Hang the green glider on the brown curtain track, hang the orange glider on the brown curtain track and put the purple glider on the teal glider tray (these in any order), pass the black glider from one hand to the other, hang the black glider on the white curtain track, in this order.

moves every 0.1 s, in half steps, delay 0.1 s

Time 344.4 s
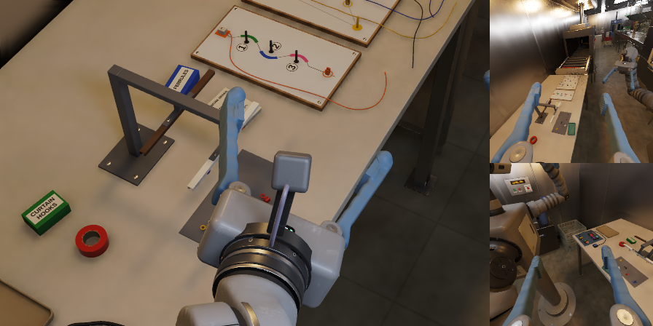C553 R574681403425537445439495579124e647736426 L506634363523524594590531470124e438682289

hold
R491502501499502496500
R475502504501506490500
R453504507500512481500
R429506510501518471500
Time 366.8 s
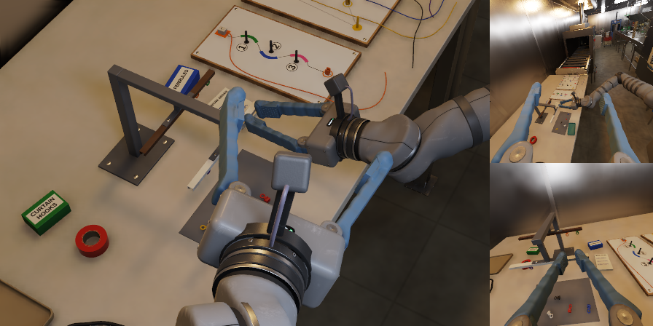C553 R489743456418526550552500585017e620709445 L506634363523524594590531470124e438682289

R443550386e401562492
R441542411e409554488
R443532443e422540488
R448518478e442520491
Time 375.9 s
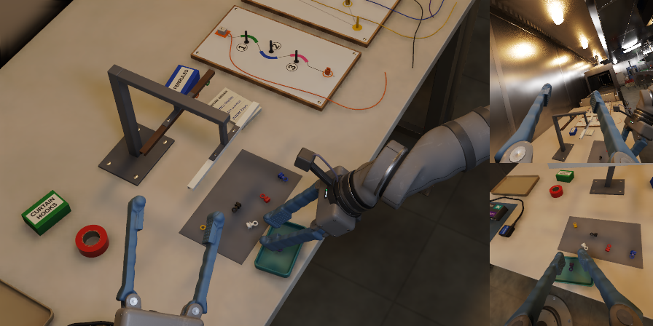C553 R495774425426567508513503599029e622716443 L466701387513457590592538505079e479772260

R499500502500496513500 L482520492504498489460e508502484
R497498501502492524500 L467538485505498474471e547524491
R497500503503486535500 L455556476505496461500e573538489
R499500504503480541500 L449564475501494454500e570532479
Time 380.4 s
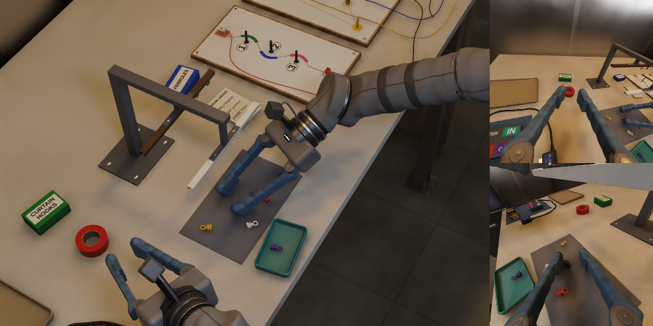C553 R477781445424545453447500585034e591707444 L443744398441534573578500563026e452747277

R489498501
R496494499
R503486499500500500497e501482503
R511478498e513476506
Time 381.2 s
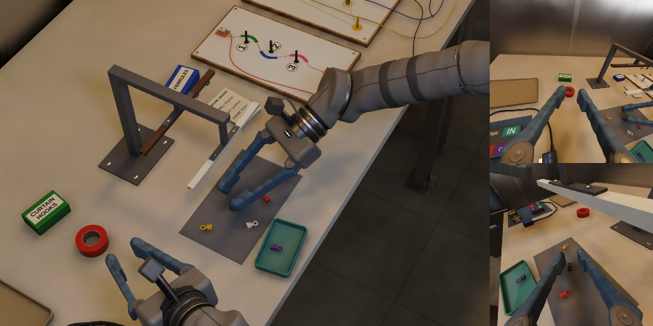C553 R479776445424545453447500585026e594703445 L443744398441534573578500563026e452747277

hold
hold
hold
R502500501500500500494
hold
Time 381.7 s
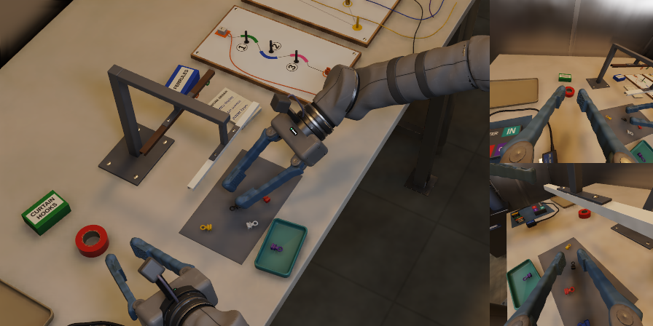C553 R481775444424545453447500585026e595702446 L443744398441534573578500563026e452747277

R500500500
hold
hold
hold
R500508500500502500500
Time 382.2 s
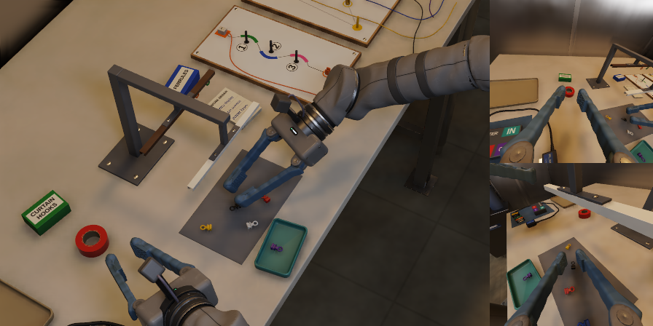C553 R481775444424545453447500585020e595702446 L443744398441534573578500563026e452747277

R501518498500504500497
R501524498500506500500
R501526498
R500524500
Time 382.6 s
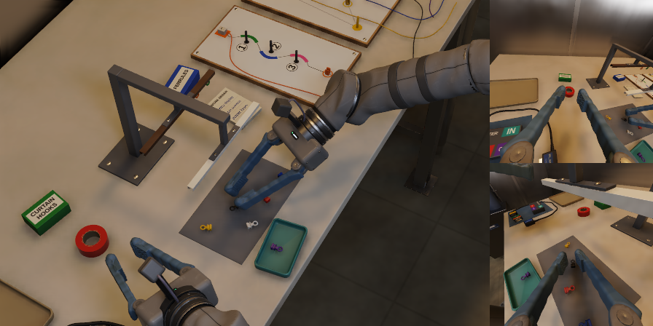C553 R481778444423545455449500586017e596704445 L443744398441534573578500563026e452747277

R500522500
hold
hold
hold
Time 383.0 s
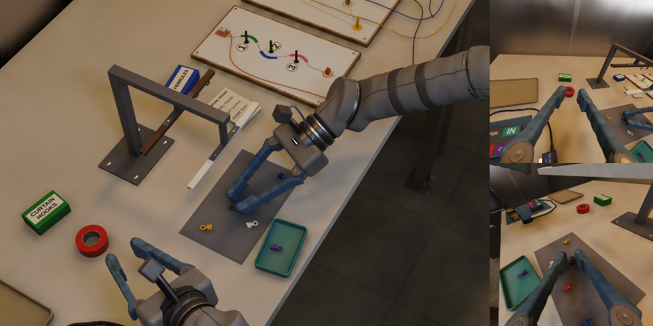C553 R481781444423545455450500586017e595706445 L443744398441534573578500563026e452747277

hold
R500500500500500500497
hold
hold
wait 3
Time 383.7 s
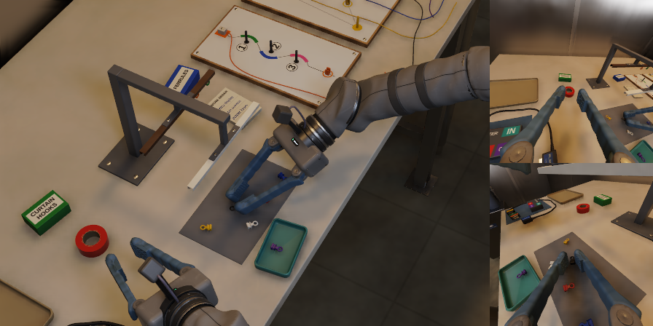C553 R481781444423545455450500586014e595706445 L443744398441534573578500563026e452747277

hold
R500500500500500500496
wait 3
R500502500
hold
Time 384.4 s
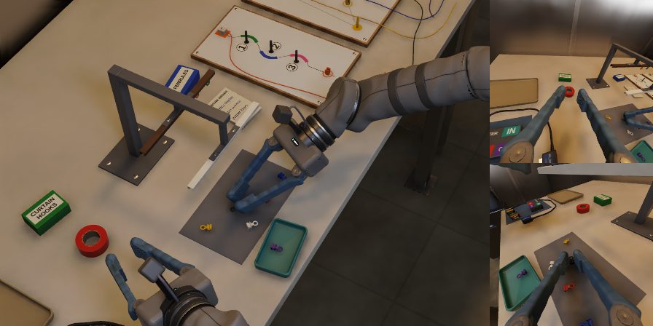C553 R481781444423545455450500587010e595706445 L443744398441534573578500563026e452747277

hold
R500502500500500500496
hold
hold
hold
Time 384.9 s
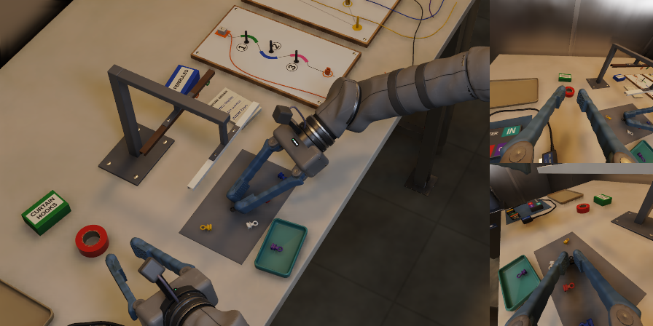C553 R481781444423545455450500586009e595706445 L443744398441534573578500563026e452747277

hold
R500502500500500500504
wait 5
R500490500
R500478500
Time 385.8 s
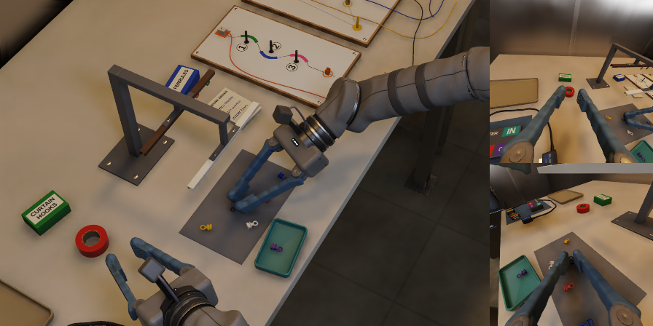C553 R481781444423545455450500586009e596706445 L443744398441534573578500563026e452747277

R499466502
R500464500
R500474500
hold
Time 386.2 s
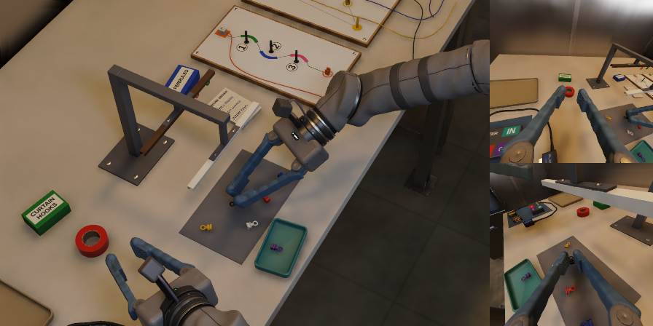C553 R481776444423545456450500587009e597703446 L443744398441534573578500563026e452747277

hold
R500498500
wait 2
R513494492 L504506514499500508500
R527488482498502499500 L507512530499502516500
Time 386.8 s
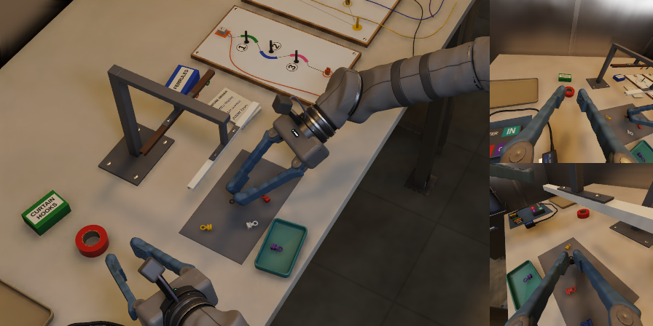C553 R481775444423545455450500586009e598702446 L443744399441534573578500563026e452747277

R539480471491506495500e549470506 L512520553497502528500
R541472465482512492500e551464506 L514524564495504539500
R529470465473516487500e537464504 L518528565492508544500
R516472472468518483500 L522530560489512545500
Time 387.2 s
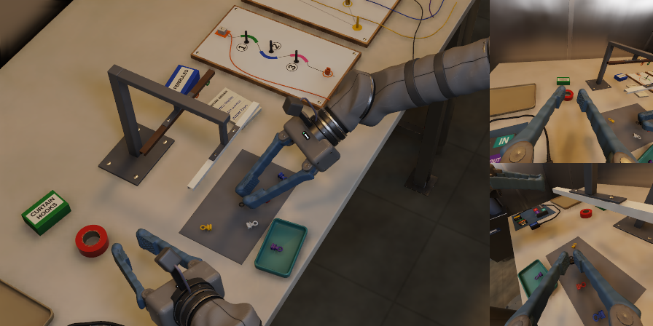C553 R487771439422545456455508589009e606697447 L445748408437524574578517561026e455748284

R504476476466518482500 L525532551485516544500
R498478480466520482500 L526532541483518543500
R496480480465520484500 L530530529482522540500
R494480481465520484500 L531528521481526538500
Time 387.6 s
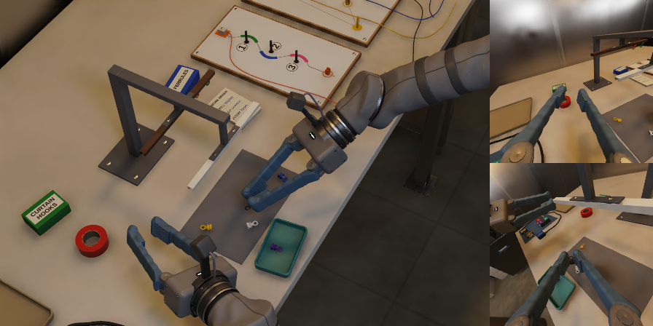C553 R487768436422544456465527590009e607693447 L449752415438516577576538553026e455746289

R494484481463520483500 L531528515480528535500
R491484482463520483500 L531528508480530535500
R491486482465520484500 L534526501480530533500
R491488482465520484500 L533526496481532532500
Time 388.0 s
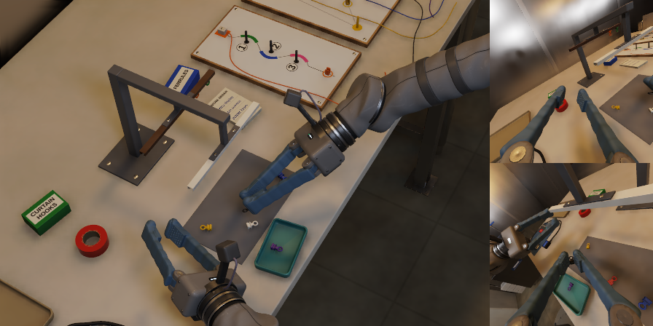C553 R486765433420542457479548585009e607691447 L454757417448513584572559536026e451741287

R491490482466520482500 L536524493480534529500
R489490484463520483500 L534524488480534529500
R487490481463518483500 L535524484480536529500
R487494483465518484500 L534524480480536527500
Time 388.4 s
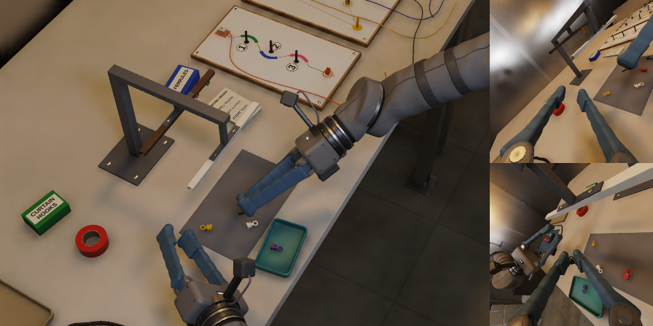C553 R485763430419541457494565575009e606690447 L460761416461514591565574516026e446734284

R487496483465518484500 L535524476480538527500
R487496483466518482500 L536522474481538525500
R487498483464520482500 L531520477484534522500
R484498484463520483500 L528516480487528519500
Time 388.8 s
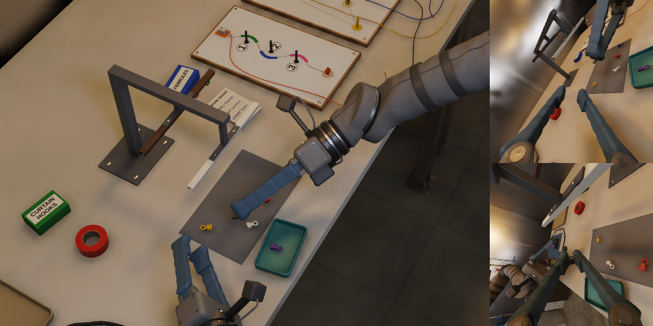C553 R482762427419540458509581558009e603688447 L466765412480520596553585493026e441726279

R484500484463518483500 L517510487492518512500
R484502486463518483500 L509506492
R482504485465518484500 L503502499497504501500
R482506485466518482500
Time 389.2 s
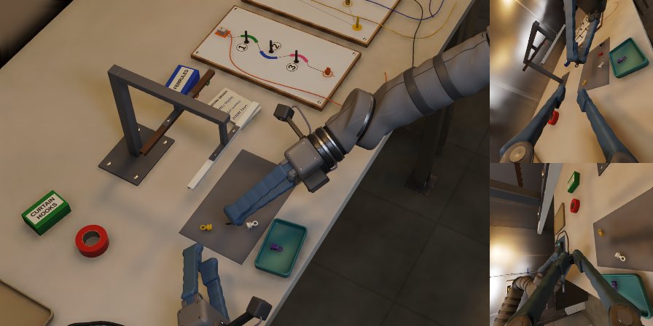C553 R479762424418539458523589539009e601688446 L468766410486523596547587486026e440723278

R480508483464518482500
R480508485464518482500 L500500500
R480508485463518483500
R478510484463518483500
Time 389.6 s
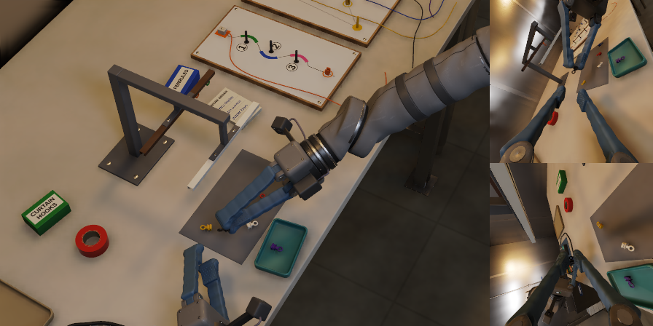C553 R476763421418539458535592517009e597689446 L468766410487523596547587486026e440722278

R478510484463518483500e482516498
R477512486466516482500e480514497
R479512487468514483500e480512497
R483510488473512487500e480506497
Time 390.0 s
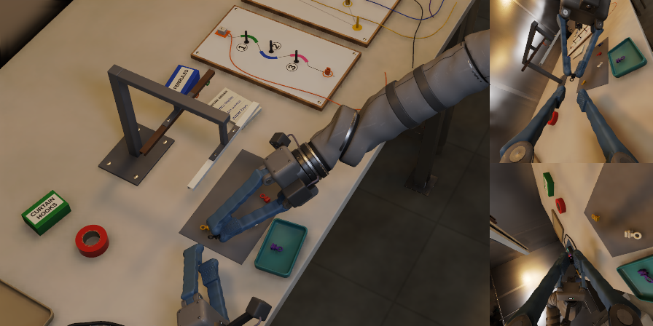C553 R472765419418538458544590495009e593691446 L468766410487523596547587486026e440722278

R488506492482510492500
R495504496
R498502499496502499500
R500500500
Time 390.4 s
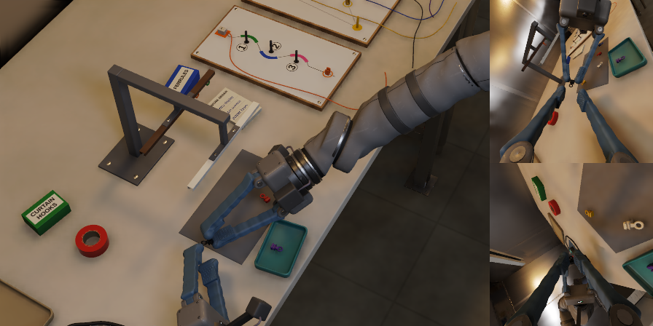C553 R471766418417538459547587486009e592691445 L468766410487523596547587486026e440722278

hold
hold
L500500500500500500490
hold
hold
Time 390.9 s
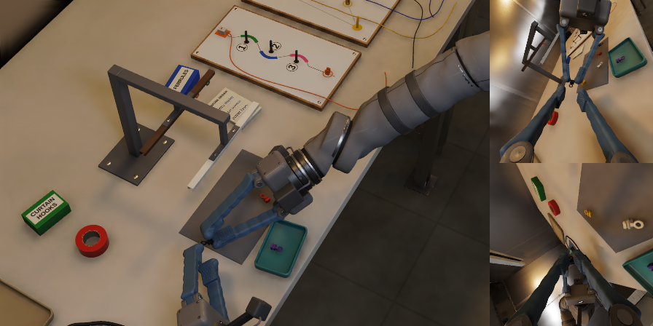C553 R471766418417538458547587486009e592691445 L468766410487523596547587486025e440722278

hold
hold
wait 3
L496502513
L491504527
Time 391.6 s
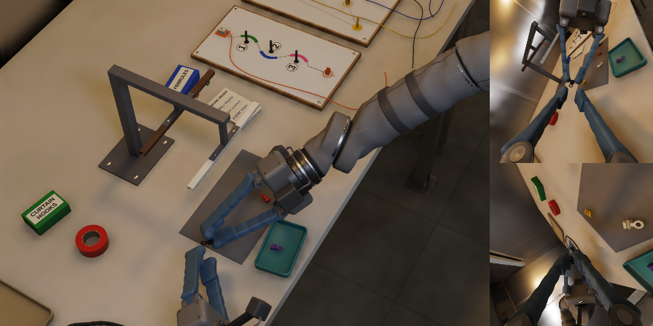C553 R471766418417538458547587486009e592691445 L468766410487523596547587486016e440722278

L490506537
L490506537
L495504528
L499502516
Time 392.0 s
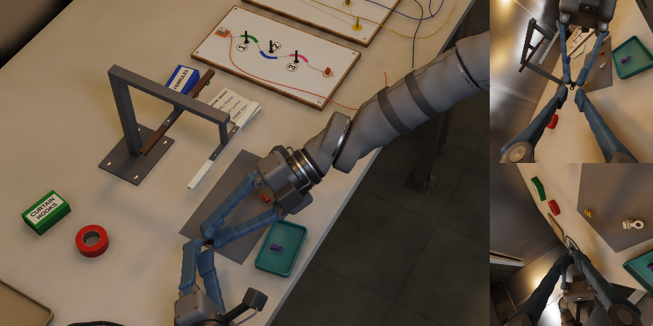C553 R471766418417538458547587486009e592691445 L467767416487523596547587486016e441723283

L502500507
L503500503
hold
L502500501
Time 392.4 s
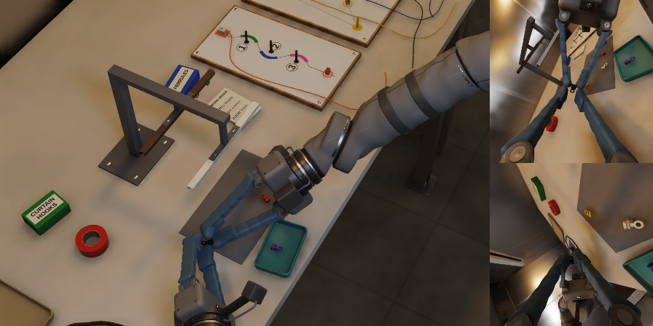C553 R471766418417538458547587486009e592691445 L467767417487523596547587486016e441723284

hold
hold
L502500501502500501491
hold
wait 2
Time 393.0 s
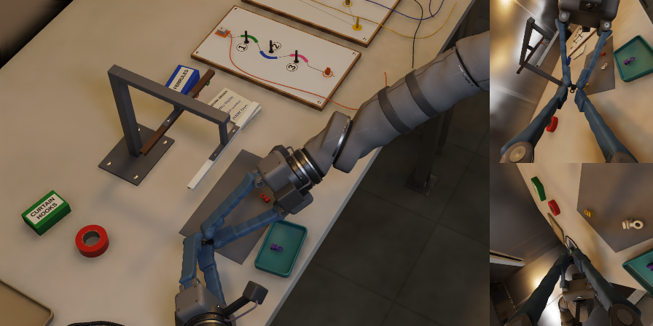C553 R471766418417538458547587486009e592691445 L467768417487522597547587486009e441724284

L500498500
hold
L500498500500500500497
hold
hold
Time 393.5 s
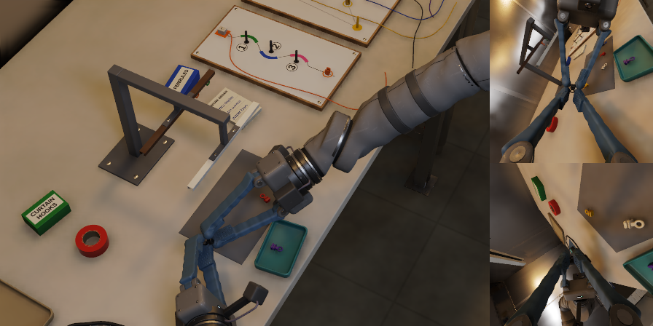C553 R471766418417537458547587486008e592691445 L467767417487522597547587486008e441723284

hold
hold
R502502501500500500510
hold
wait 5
